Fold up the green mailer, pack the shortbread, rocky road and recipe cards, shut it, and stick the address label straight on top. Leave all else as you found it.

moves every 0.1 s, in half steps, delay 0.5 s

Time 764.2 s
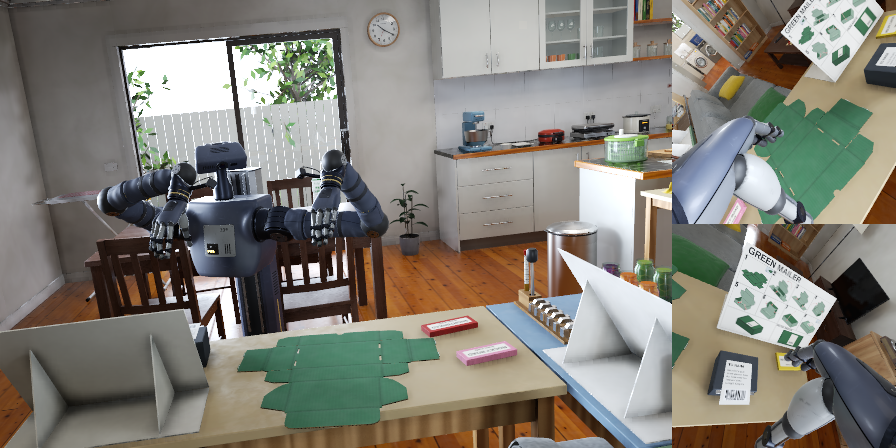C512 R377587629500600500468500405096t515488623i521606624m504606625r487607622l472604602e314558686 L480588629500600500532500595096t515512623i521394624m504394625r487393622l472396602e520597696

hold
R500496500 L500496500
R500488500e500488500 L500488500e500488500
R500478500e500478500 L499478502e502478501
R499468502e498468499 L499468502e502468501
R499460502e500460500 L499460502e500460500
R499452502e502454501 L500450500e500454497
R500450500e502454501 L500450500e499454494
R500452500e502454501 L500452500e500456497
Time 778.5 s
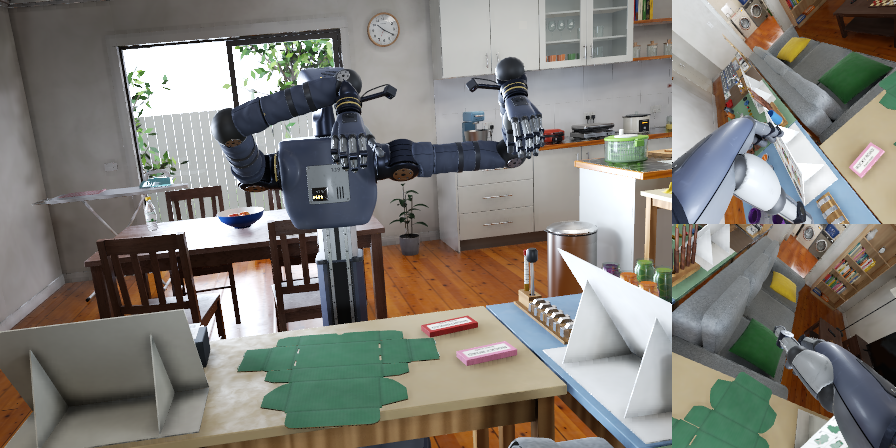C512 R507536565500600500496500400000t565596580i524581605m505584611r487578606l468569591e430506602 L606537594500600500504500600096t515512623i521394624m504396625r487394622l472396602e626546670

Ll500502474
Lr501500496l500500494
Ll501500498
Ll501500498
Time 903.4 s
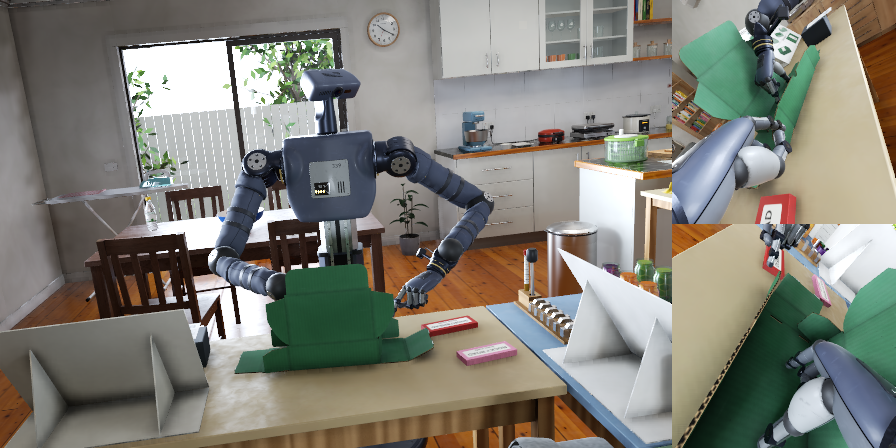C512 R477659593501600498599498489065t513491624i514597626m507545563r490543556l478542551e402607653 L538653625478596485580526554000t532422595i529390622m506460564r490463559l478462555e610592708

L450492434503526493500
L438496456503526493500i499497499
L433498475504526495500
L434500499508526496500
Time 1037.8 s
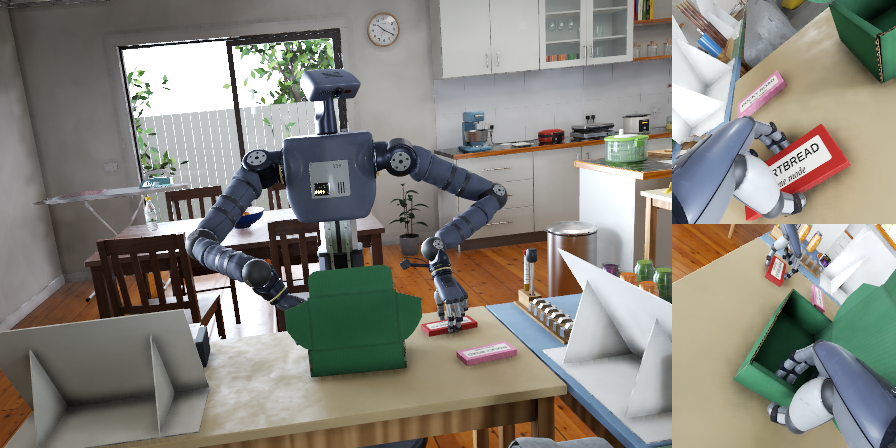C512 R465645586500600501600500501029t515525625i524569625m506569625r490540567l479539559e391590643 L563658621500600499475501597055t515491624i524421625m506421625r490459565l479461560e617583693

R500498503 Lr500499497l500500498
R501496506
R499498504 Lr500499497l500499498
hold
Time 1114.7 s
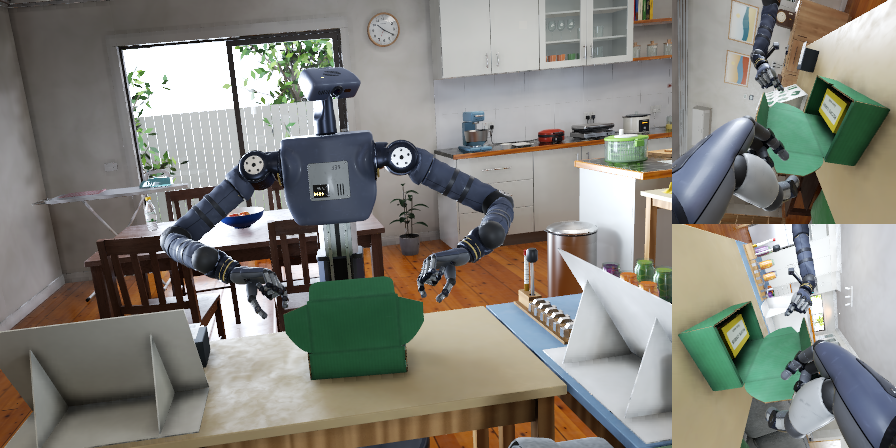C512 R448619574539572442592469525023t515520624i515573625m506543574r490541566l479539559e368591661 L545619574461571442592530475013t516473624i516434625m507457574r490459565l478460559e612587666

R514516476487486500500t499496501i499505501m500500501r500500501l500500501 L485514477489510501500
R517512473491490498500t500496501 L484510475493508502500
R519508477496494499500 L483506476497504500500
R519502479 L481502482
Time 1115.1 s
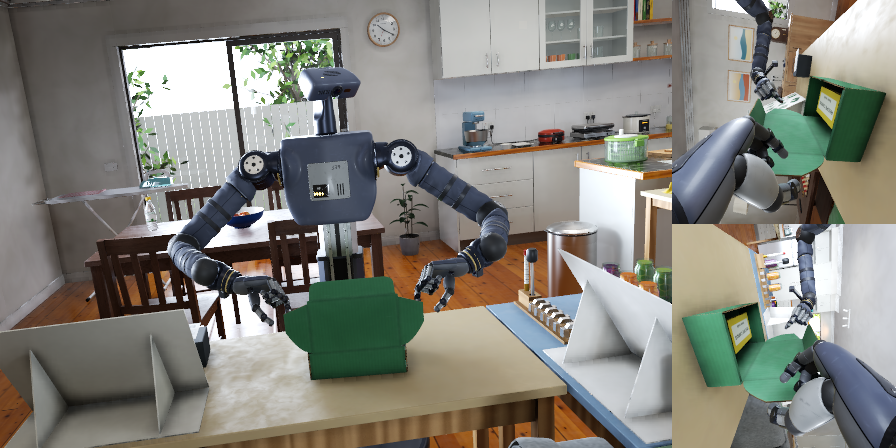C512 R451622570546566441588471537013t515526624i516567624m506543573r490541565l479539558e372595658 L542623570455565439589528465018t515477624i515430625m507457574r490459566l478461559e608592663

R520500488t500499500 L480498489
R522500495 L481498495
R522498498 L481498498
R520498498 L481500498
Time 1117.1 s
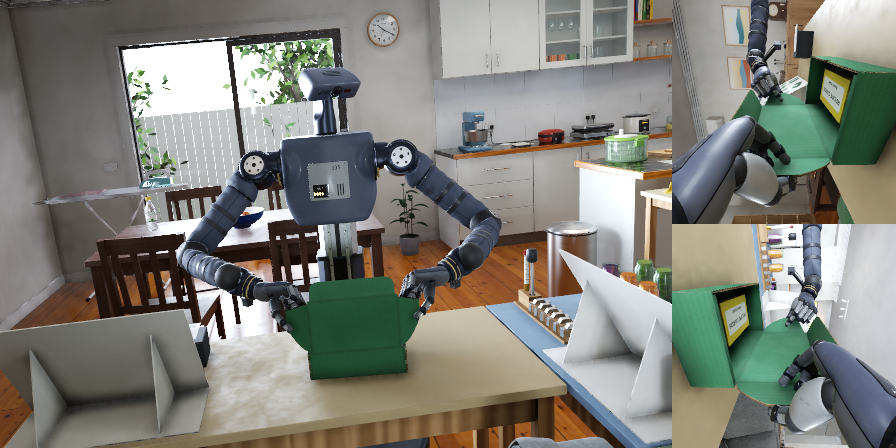C512 R462625566535560428594474524011t515528625i515564625m506543574r490540566l479539559e378600658 L531625567466560427594527479000t515464622i517445622m507457571r490459563l479460557e604598665

R529498515498506499500t504520492i500496498m500500497r500500497l500500498e521524512 L473498514499498502500t503481492i502511495l500499498
R530498511500502497500t504523491i501491496m500500497l500500498 L473498512497500503500t504478491i502510495m500500497r499499498l500499498
R526500506500500497500t505524490i502488494m500500497r500501497l500501498 L472500506t504480491i502511494m500500497l500499498
R524498502t505523490m500500497l500501498 L475500503t505475490i503516492r500499498
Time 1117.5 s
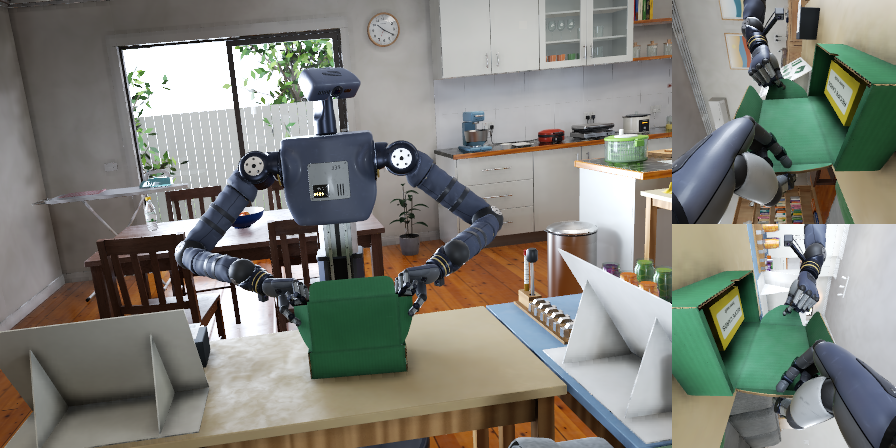C512 R465625570526558423595473512000t514537622i518550621m506544571r490540562l479539556e376600661 L528625570475558423596528490000t515464622i517448621m507456569r490460561l479460555e606597669

R523498500t505526489i503483491m500500497r499501498 L476500501500502503500m500500498r500499499
R518500499i503481490m500500497r499501498l500501499 L479500501t504476490i501518491e493506489
R513500500 L487500500i503520489r500498499
Rt504524490i503479488r500501499l500501499
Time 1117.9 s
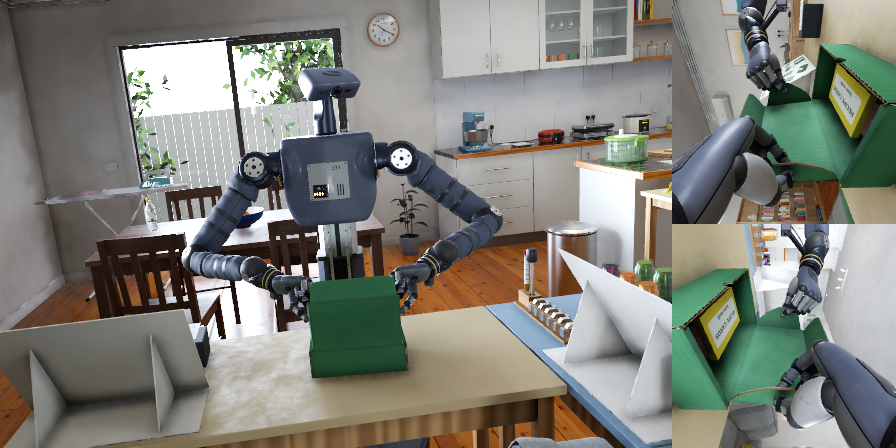C512 R471625573524556421595471508000t513537623i517550621m506545567r490540559l479540553e381606664 L523625572476556421596528492000t514463622i519451621m507455564r490459557l478459552e605597669

Rr500502499
hold
hold
Re520518513
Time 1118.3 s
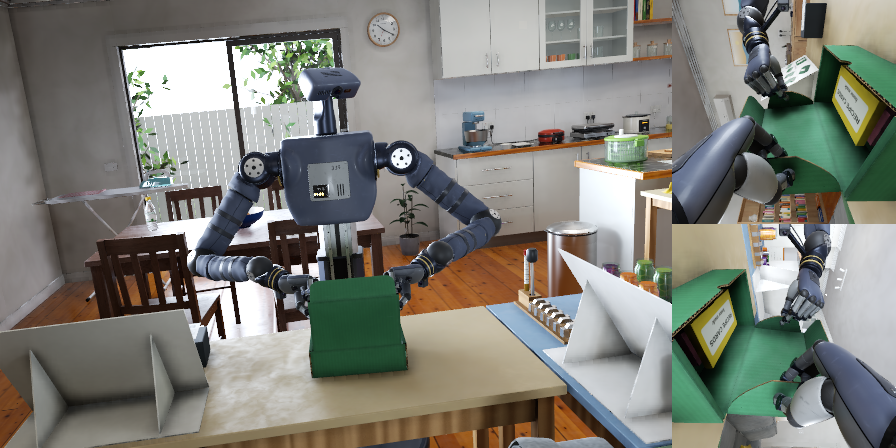C512 R474625572523556421595471508000t514538623i518552623m507545564r490542557l478541551e384608663 L520625572476556421595529492000t514462622i517449623m507455562r490458556l478458551e604598668

Re540534527 Lt504478491i504521488
Re549538529
Re556538529
R504498501498498499500t504524490i504478487e563538530
Re561534526
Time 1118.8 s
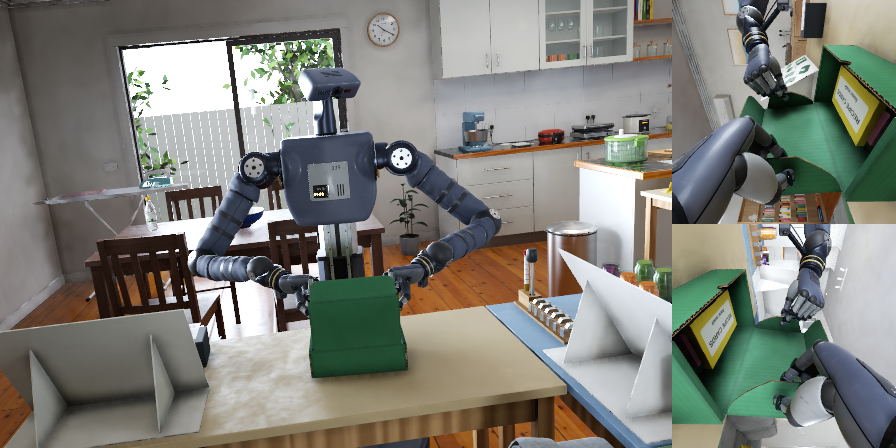C512 R474625572523556421595471507000t514538623i518552623m507545563r490543556l478542551e386610665 L520625572476556421595529492000t514462622i517449623m507455562r490457556l478458551e604598668

hold
hold
hold
R505504507497496500500 L497504507497504497500
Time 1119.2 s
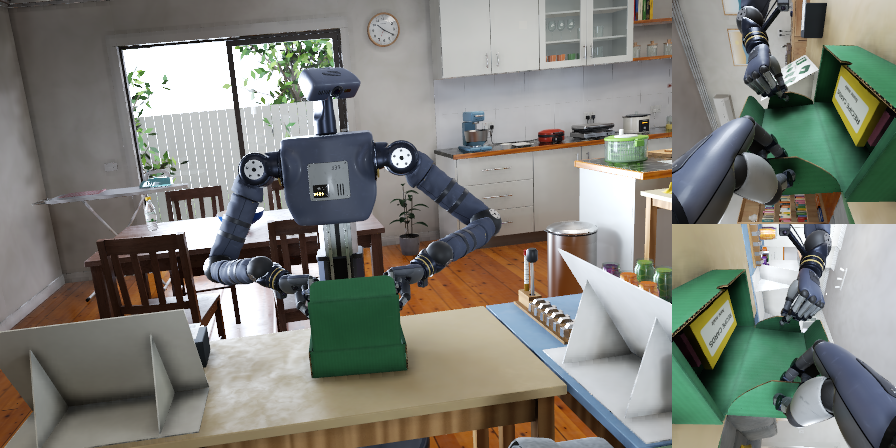C512 R474624572523556421595471508000t514538623i518551623m507545563r490543556l478542551e398618672 L520625572476556421595529492000t514463622i518449623m507455562r490457556l478458551e604598668

R503508512492492501500 L502510514493508497500
R503512518490488502500 L502512520491510498500
R504514521492488501500 L501514521490510500500i504522487
R502516522490488500500e485494516 L499518520490510500500
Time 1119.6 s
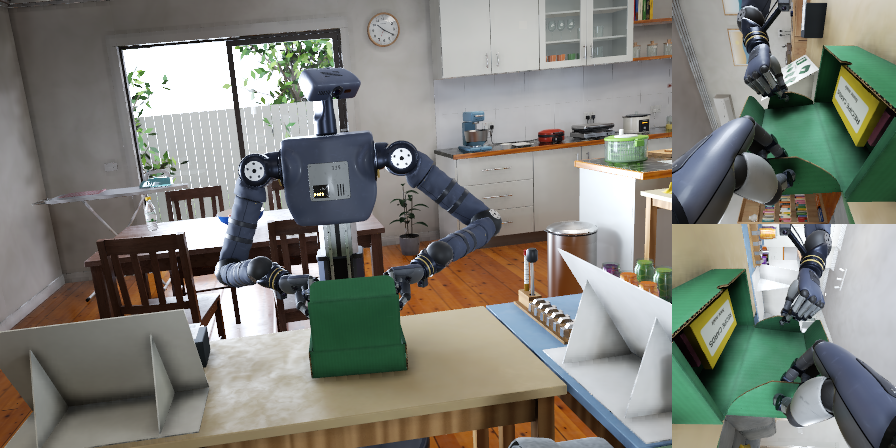C512 R474624572523556420595471507000t513537623i517551622m507545563r490543556l478542551e402620673 L520625572476556421595530492000t514463622i518449623m507455562r490457556l478458551e604598668

R502520522489488501500 L499520520491512498500e487516526
R502522522492488501500 L499522520491512498500e486518524
R502524520493488502500 L501526518493510499500
R503526518493488502500 L499528517493510499500
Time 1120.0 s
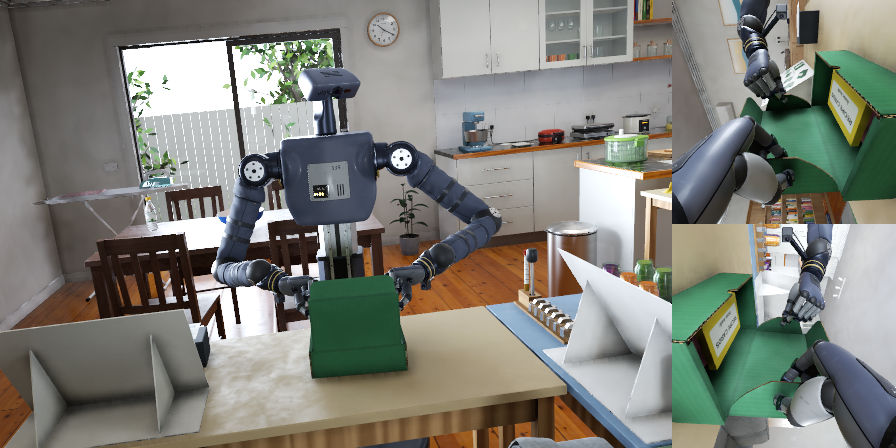C512 R474626575527551418595473514000t513538623i517551622m507545563r490543556l478542551e398619676 L520626576473550418595527485000t513463622i518449623m507455562r490457556l478458551e605599672

R502528517493488499500 L500530516493512499500
R503530515494488501500 L500532513496512499500t510477491
R503532512494488501500 L500532513496510499500
R501534511494488501500t511525490i505477486 L500534510494510501500
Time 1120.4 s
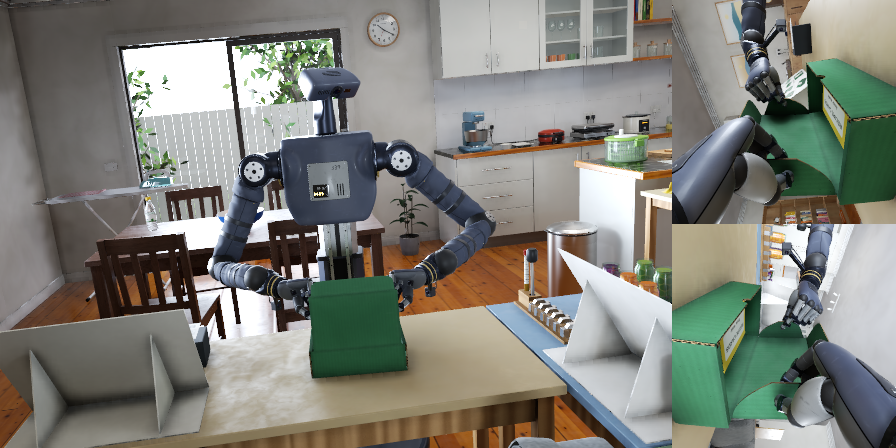C512 R473629579532543416594476523000t510537623i517551623m506545562r490543556l478542551e394618679 L521629580468543416594525477000t511463622i517449623m507455561r490457556l478458551e601603679

R502532510494490501500e503502505 L499534507494510501500
R505524504e501500498 L499524502498508499500
R503516500504494501500t514525490
R504512498 Lt512476491
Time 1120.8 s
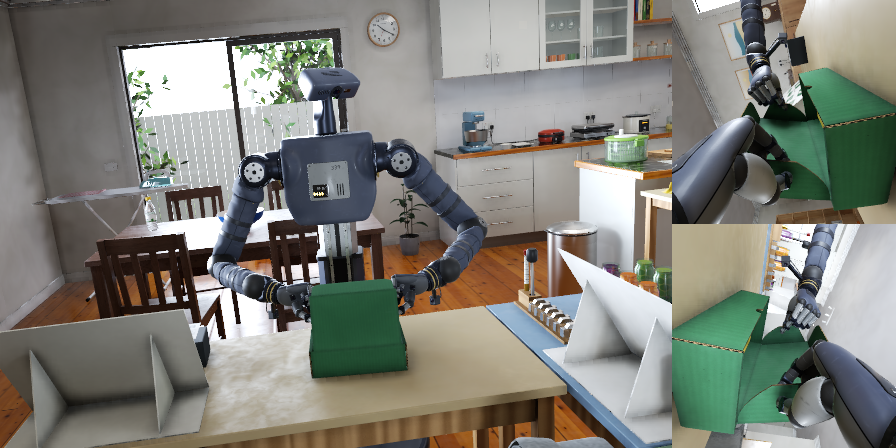C512 R473632583538535414592478531000t507536623i517551622m506545562r490543556l478542551e394618683 L521632583462536415592522468000t510463622i517449623m507455561r490457556l478458551e596608684

hold
R507512498504498501500 L497512497504502498500
R507516501498500509500 L496516499499500492500
R506518502492502517500 L494520501491498485500
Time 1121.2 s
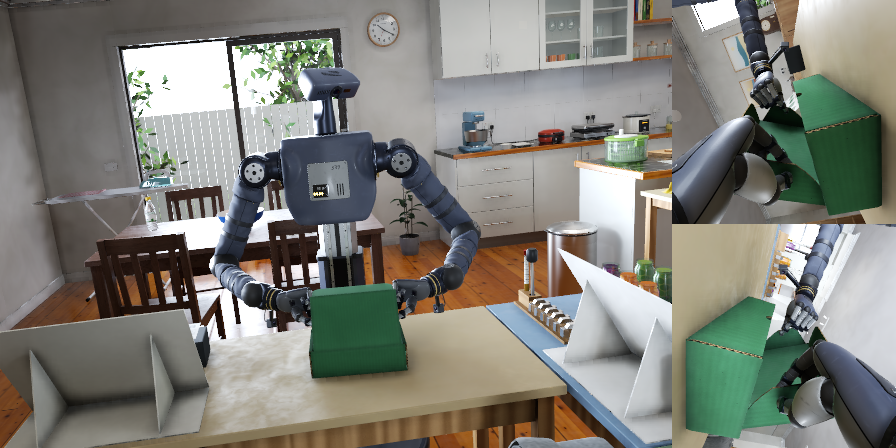C512 R473635584541531414591480536000t507536623i517551622m506545562r490543556l478542551e395618685 L521635584459531414591520463000t510464623i517449623m507455561r490457556l478458551e593610686

R506520502488502521500 L494520501488496480500t513477490
R506520502487504520500 L494520501486496479500
R506520502487506520500 L497520500485494480500e505496507
R504518501487504520500 L497518500487494482500t507479491i505523486e503496505
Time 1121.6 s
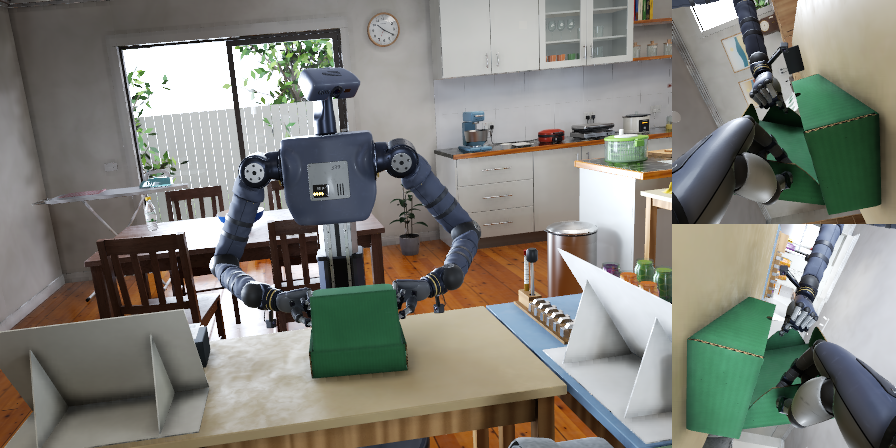C512 R473635584540530414592481536000t508536623i517551622m506545562r490543556l478542551e395618685 L521635584460531414591518464000t510463623i517449623m507455561r490457556l478458551e593610686

R506514499493502512500 L498514499493498487500
R504510498
R503508497503498503500
hold
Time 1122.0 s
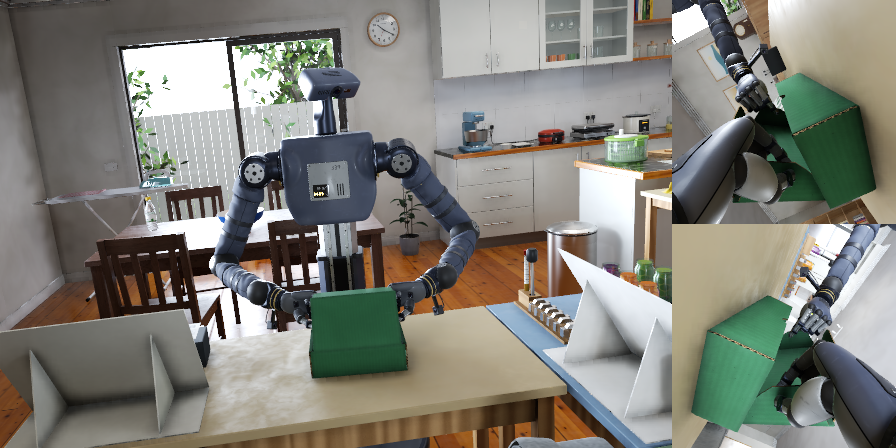C512 R473637585532524408595498533000t511536623i517552623m507545561r490543556l478542551e395618687 L521637585467525409594501467000t515462623i517448623m507455561r490457556l478458551e593610689

Rt506519493i504482490m500500501
R500508497t502506498i501494497 Lt504480492
R497508497t500499500i500501500m500500501
R494508498t500498500i500502500m500500501 Li505524485
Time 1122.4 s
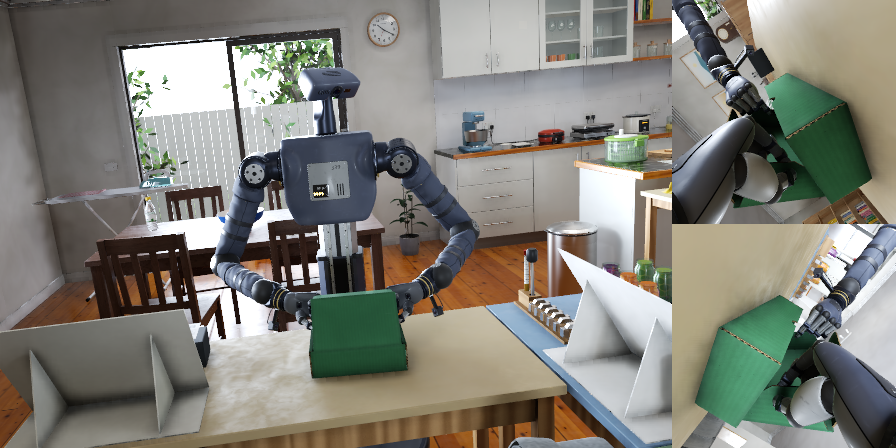C512 R473638585528520406595507530000t513536623i517551623m507545561r490543556l478542551e395618688 L521638585471521407595492469000t516462623i517449623m507455561r490457556l478458551e593609690

R492508501t500497500i500503500m500500499
R488506518503500500500t500497500i499504500m500500499
R483502537505500497500t501487500i498515502m500500502r500498504l500498504
R467498535513502490500t502477500i498524503m500499508r500499503l500499503 L497506500
R453496521521502483500t502476499m500499506r500498507l501498506
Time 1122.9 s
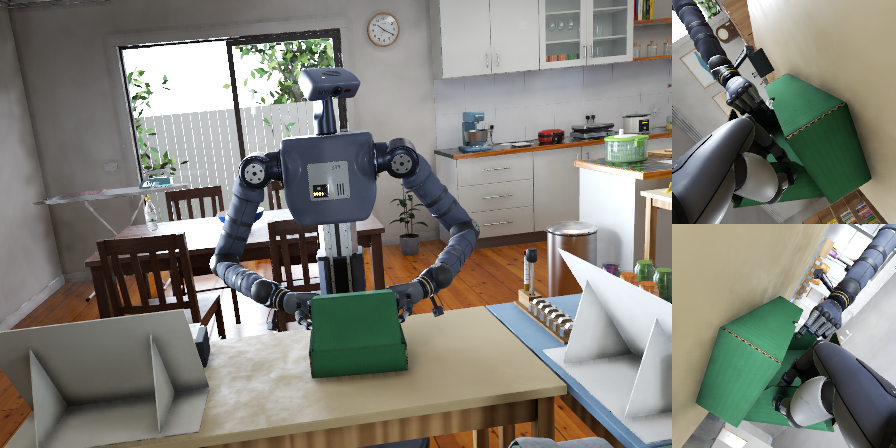C512 R473638585529521407595507531000t513535624i517553623m507545562r490543556l478542551e394618688 L521638585471521407595492469000t516463623i517449623m507455561r490457556l478458551e593609690

R447494509525504482500t501489500i500512501m499499509r500499504l501499503
R445494505526504480500t500499500i500505500r500500504l500500502
R446494503526504480500t500504501r500500502l500500502
R451490504525504482500t500504500m500500502r500500502
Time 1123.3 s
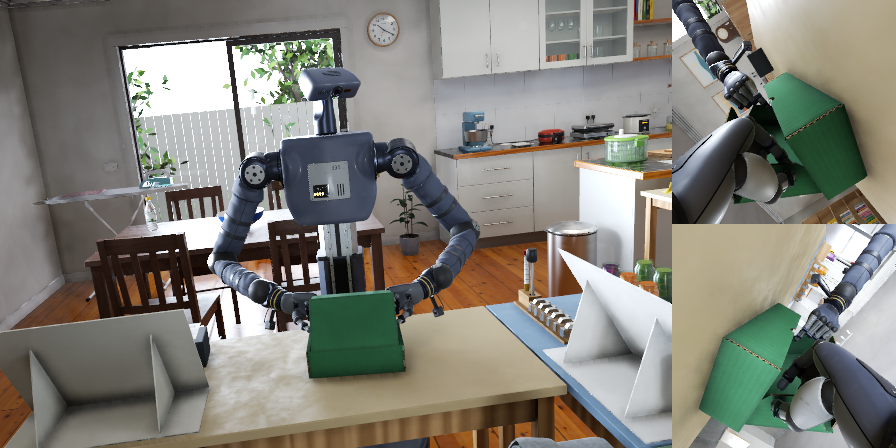C512 R470639589529523407595505531009t513528624i516559623m507545562r490543557l478541551e392616692 L521638585471521407595492469000t515463623i517450622m507455561r490457556l478458551e593609690

R473474502528510487500t500502500r500500502
R499458502531516494500r500500502l500500502 Lt504479491
R510452500528518497500r500499501
R512452502527518496500r500499501l501500501e478482477
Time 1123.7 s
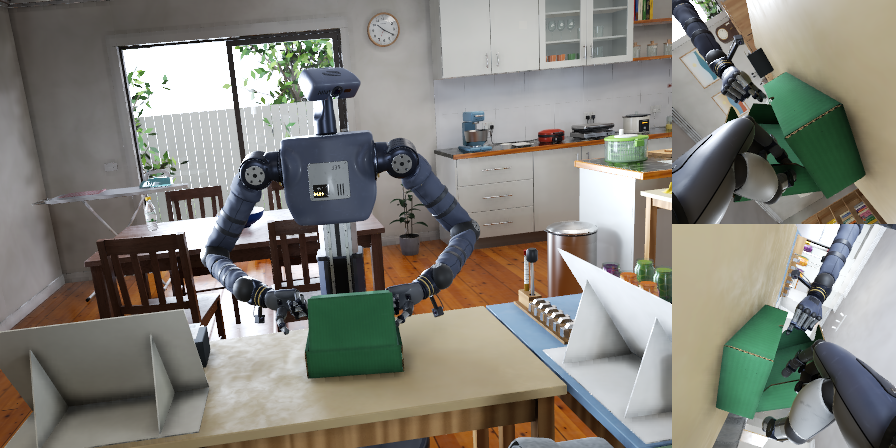C512 R458638593531537412595485527037t515510624i515580626m506543573r490541563l478540556e384611697 L521639585471521407595492469000t515463623i517450622m507455561r490457556l478458551e593609690

R510452500531518494500e517518495
R510452500532518495500e537534499
R510452498532520495500
R508452496532520495500
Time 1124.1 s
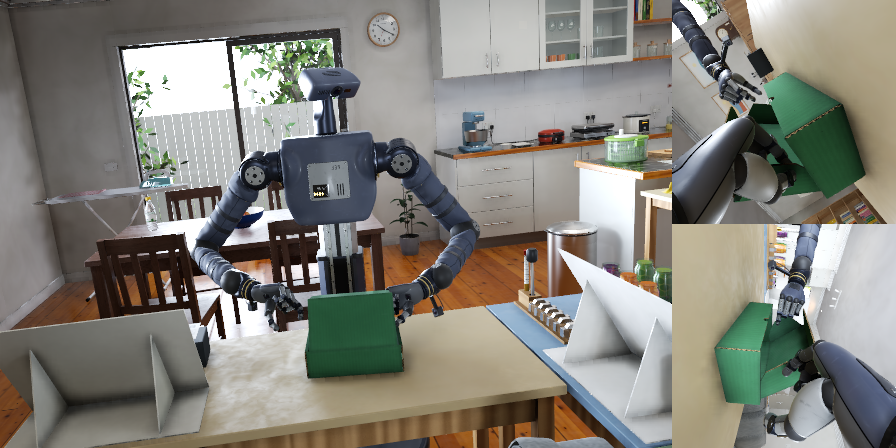C512 R453633594528551419595473516035t515512624i515581626m506543574r490541565l478539559e376605694 L521639585471521407595492469000t515463623i517450622m507455561r490457556l478458551e593609690

R505452497532520495500
R506452499532520495500
R507454498532520495500
R507454498532520498500
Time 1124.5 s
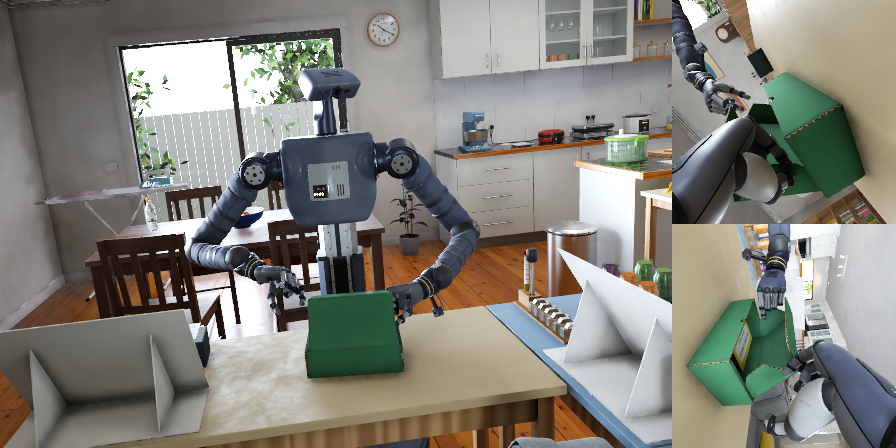C512 R455622595519569430595468494035t515512624i515581626m506543574r490540566l479539560e379608690 L521639585471521407595492469000t515463623i517450622m507455561r490457556l478458551e593609690

R512458497531520497500
R519464495529522495500e543510427 Lt503479492i505523485
R535478492526524493500e559514432
R556492488523528493500e575518442
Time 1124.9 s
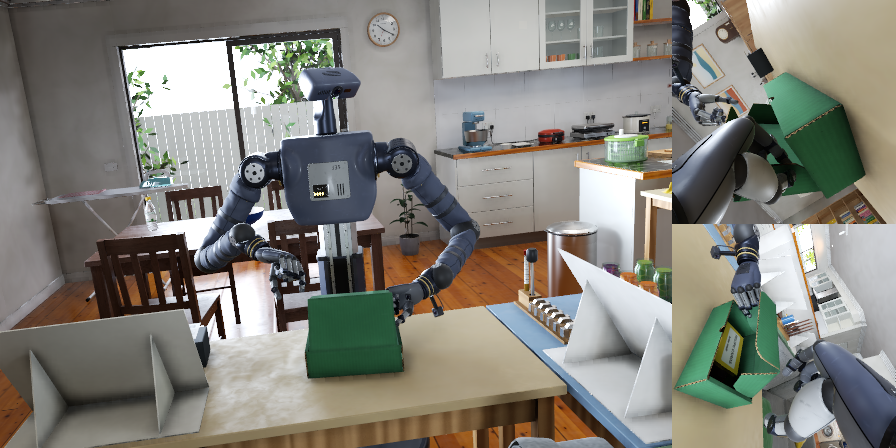C512 R457612595512584446591469472035t515512624i515581626m506543574r490540566l479539560e386613680 L521639585471521407595492469000t515463623i517450622m507455561r490457556l478458551e593609690

R568504485518530494500e586520454
R575508483515532494500e590518464
R577510484516534493500e576508463
R577510484515534491500e555494457
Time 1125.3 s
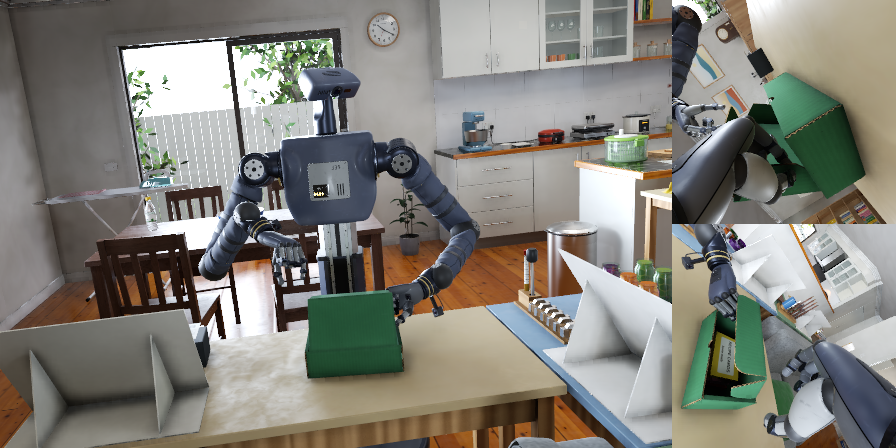C512 R459604595508593463585474454035t515512624i515581626m506543574r490540566l479539560e392614668 L521639585471521407595492469000t515463623i517450622m507455561r490457556l478458551e593609690

R575514486513530493500e542486454
R573518489512528494500e536484455
R566526491508520496500e521482461
R557532497504510498500e502482468
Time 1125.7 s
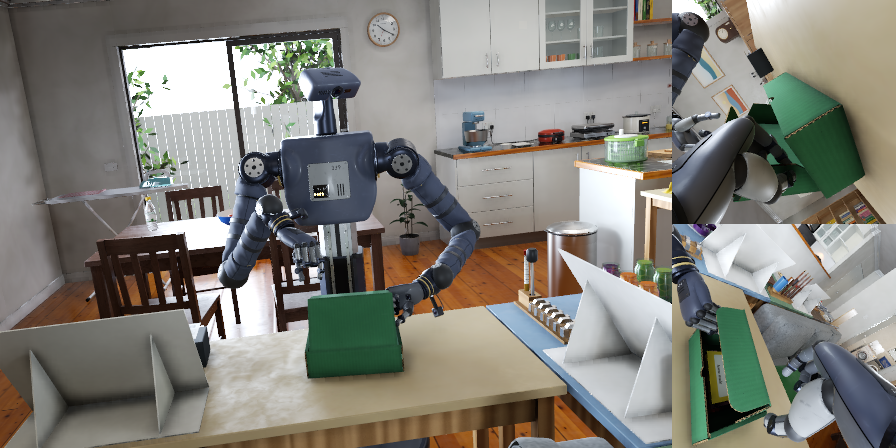C512 R473605592507597476570478432035t515512624i515581626m506543574r490540566l479539560e410618657 L521639585471522407595492469000t514464623i517451622m507455561r490457556l478458551e593609690

R534524499e495488481
R510510500e495496493
hold
hold
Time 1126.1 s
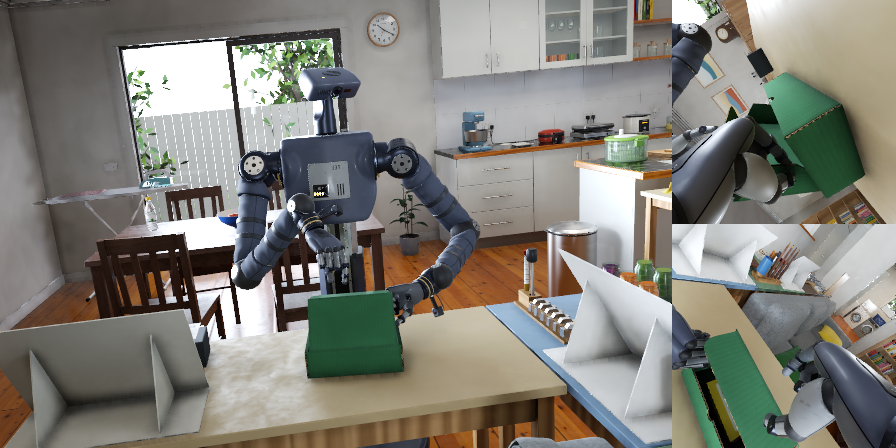C512 R492608590507599485549484414035t515512624i515581626m506543574r490540566l479539560e422615645 L521639585471522407595493469000t514464623i517451622m507455561r490457556l478458551e593609690

R496508499501502498500 L500504500t502481493i504521487
R493516499 L503504500t501491497i502510495
R490518500502504501500 L503504500t500501500i500499500m500500501
R492516501 L505504504502500501500t500502500i499498500m500500501
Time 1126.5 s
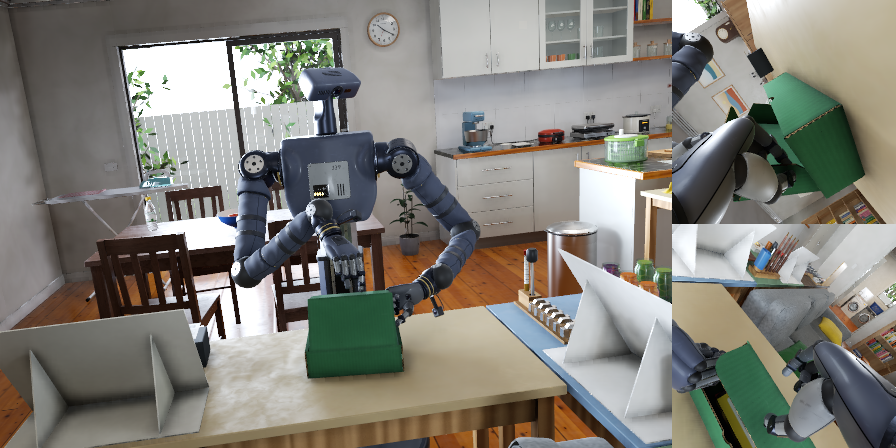C512 R498612589507599486547485413035t515512624i515581626m506543574r490540566l479539560e421613642 L521639585471522407595493469000t514464623i517451622m507455561r490457556l478458551e593609690

R496510499 L510504523509500508500t500503500i499497500m500500499
L519504543520500513500t501504500i500498500m500500499
L542498537525498517500t500510500i499488501m500501503r500501502l500501502
L563492517527498521500t501513501i499483503m500501505r500502506l500501503
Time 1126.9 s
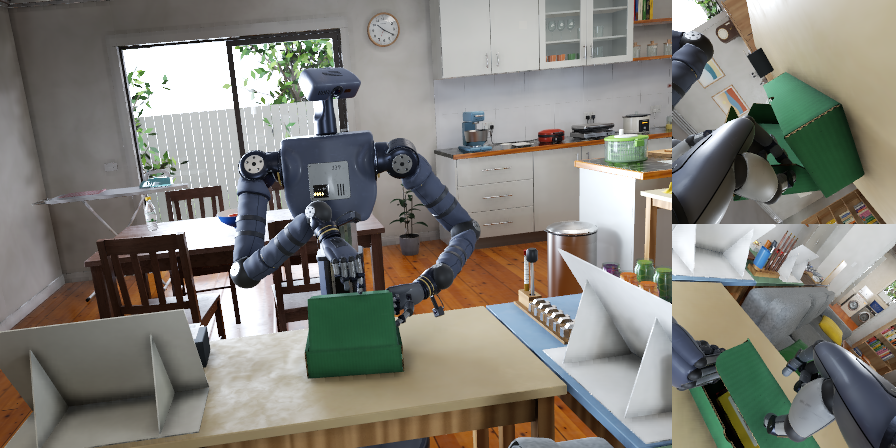C512 R497614589507599487546485412035t515512624i515581626m506543574r490540566l479539560e420614643 L522639585471522407595493469000t514464623i518450622m507455562r490457556l478458551e593609690

L573490508530498524500i498484502m499501508r500502504l501503504e513484518
R500502500 L570492505529496521500i499490502m499499507r500503504l501501505
R499504502 L542494503516498513500m499500506r500502504
R499506504 L514498501505500504500t500501500i500498500m500500502l500500503
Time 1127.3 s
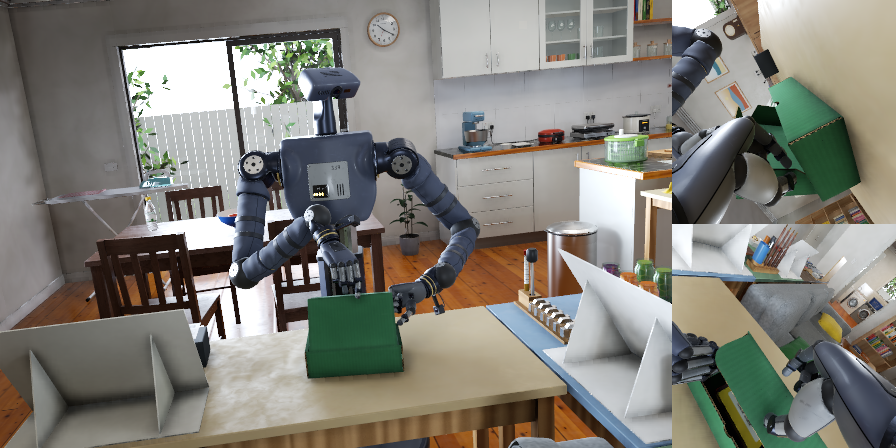C512 R496616589506599487545486412035t515512624i515581626m506543574r490540566l479539560e419614644 L524640590470527409595500469001t514467623i517447622m507455561r490457556l478458551e595607695

R499508504498500499500 Lt500501500m500500502
R500508503 L498500499m500500502r500500502l500500501
Li500499500l500500501
R500504500t501500501 Lr500499501
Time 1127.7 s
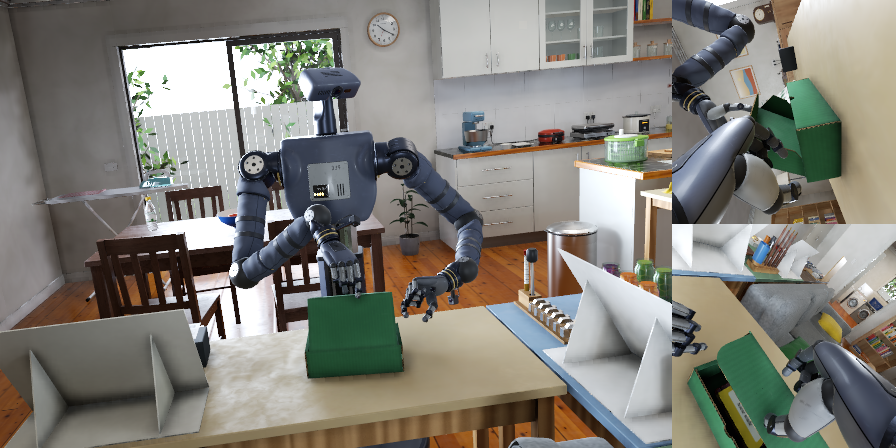C512 R496616589506599487545486412035t515512624i515581626m506543574r490540566l479539560e419614644 L539638593466541415594522473022t515479624i515428625m506457569r490459561l479461556e599603699

Lm500500501r500499501
hold
Ri501499499
Ri500498500 L500498497503500500500t500505500i500496500
